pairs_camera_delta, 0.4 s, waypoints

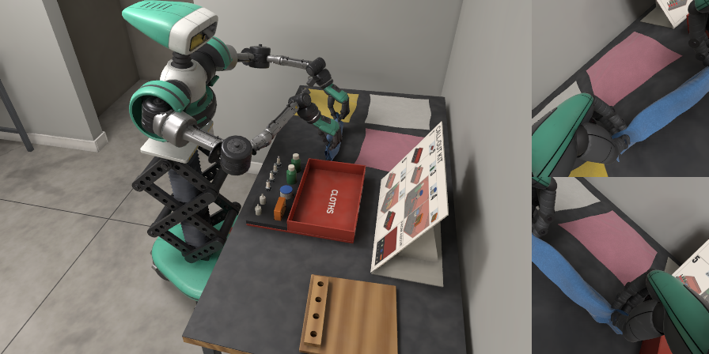R 235 -128 1584, 7 72 69, 99 2 -12, 0, tips 16 42 122, 21 58 125, 4 58 125, -13 53 122, -28 55 109. L 289 -241 1720, 3 83 56, -90 -23 37, 0, tips 16 -42 123, 20 -57 126, 4 -57 125, -12 -51 122, -28 -53 109. Base. Camera 975, -5 -78 -63

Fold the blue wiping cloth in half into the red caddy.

R: position x=+6 y=-32 z=-26 rotation rx=+0.0 ry=-0.1 rz=+0.0 grip=-1 thumb thumb_x=+3 thumb_y=+21 thumb_z=-10 index index_x=-1 index_y=-17 index_z=-6 middle middle_x=+0 middle_y=-7 middle_z=-3 ring ring_x=+0 ring_y=+0 ring_z=+0 little little_x=+0 little_y=-1 little_z=+0 | L: position x=+3 y=-31 z=-27 thumb thumb_x=+2 thumb_y=-23 thumb_z=-11 index index_x=+0 index_y=+17 index_z=-7 middle middle_x=+1 middle_y=+8 middle_z=-3 ring ring_x=+0 ring_y=+1 ring_z=+0 little little_x=+0 little_y=+1 little_z=+0
